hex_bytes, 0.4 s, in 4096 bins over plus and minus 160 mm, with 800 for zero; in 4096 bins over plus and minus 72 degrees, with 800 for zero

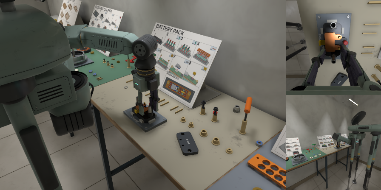R -8 507 740, 0 100 0, 83 0 56, 45. Base. Camera 572, -3 52 86, 100 5 0

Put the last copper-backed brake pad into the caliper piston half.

80080080480080080080D800800800
